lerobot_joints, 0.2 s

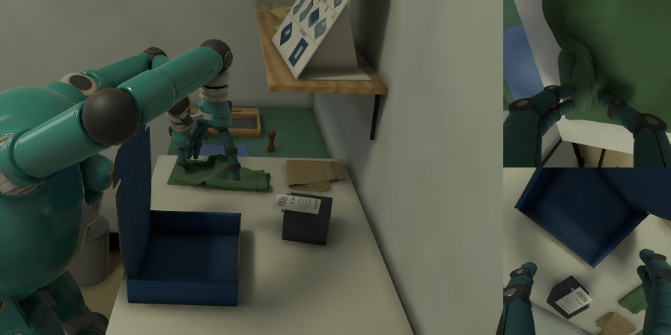R joints 135 65 -88 99 121 -95 -70, 445 -144 237, 0 0 -100, -67 74 0, 126, tips 0 -75 146, 12 74 147, -12 74 147. L joints 85 82 -67 138 -101 103 -31, 361 310 29, 11 37 -92, -27 -88 -39, 29, tips 0 23 145, 12 -23 146, -12 -23 147. Torso joints 445. Base. Camera 474 -1273 765, 4 90 -43, 100 -3 4
{"right_j1.pos": 134.6, "right_j2.pos": 65.1, "right_j3.pos": -88.0, "right_j4.pos": 99.0, "right_j5.pos": 121.4, "right_j6.pos": -94.7, "right_j7.pos": -69.8, "right_grip.pos": 100, "right_thumb_x.pos": 0.0, "right_thumb_y.pos": -74.9, "right_thumb_z.pos": 145.6, "right_index_x.pos": 11.5, "right_index_y.pos": 73.6, "right_index_z.pos": 146.7, "right_middle_x.pos": -11.5, "right_middle_y.pos": 73.6, "right_middle_z.pos": 146.7, "left_j1.pos": 85.2, "left_j2.pos": 81.7, "left_j3.pos": -66.6, "left_j4.pos": 138.4, "left_j5.pos": -100.7, "left_j6.pos": 103.0, "left_j7.pos": -30.9, "left_grip.pos": 23, "left_thumb_x.pos": 0.0, "left_thumb_y.pos": 23.5, "left_thumb_z.pos": 145.3, "left_index_x.pos": 11.5, "left_index_y.pos": -22.7, "left_index_z.pos": 146.3, "left_middle_x.pos": -11.5, "left_middle_y.pos": -22.8, "left_middle_z.pos": 146.5, "t1.pos": 445.5, "forward.pos": 0.0, "left.pos": 0.0, "turn_left.pos": 0.0}

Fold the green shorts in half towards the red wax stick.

{"right_j1.pos": 134.6, "right_j2.pos": 65.1, "right_j3.pos": -88.0, "right_j4.pos": 98.9, "right_j5.pos": 121.4, "right_j6.pos": -94.7, "right_j7.pos": -69.9, "right_grip.pos": 100, "right_thumb_x.pos": 0.0, "right_thumb_y.pos": -74.9, "right_thumb_z.pos": 145.6, "right_index_x.pos": 11.5, "right_index_y.pos": 73.6, "right_index_z.pos": 146.8, "right_middle_x.pos": -11.5, "right_middle_y.pos": 73.6, "right_middle_z.pos": 146.8, "left_j1.pos": 84.9, "left_j2.pos": 82.6, "left_j3.pos": -66.6, "left_j4.pos": 138.2, "left_j5.pos": -101.0, "left_j6.pos": 102.5, "left_j7.pos": -32.0, "left_grip.pos": 23, "left_thumb_x.pos": 0.0, "left_thumb_y.pos": 23.9, "left_thumb_z.pos": 145.4, "left_index_x.pos": 11.5, "left_index_y.pos": -22.6, "left_index_z.pos": 146.3, "left_middle_x.pos": -11.5, "left_middle_y.pos": -22.8, "left_middle_z.pos": 146.5, "t1.pos": 445.4, "forward.pos": 0.0, "left.pos": 0.0, "turn_left.pos": 0.0}
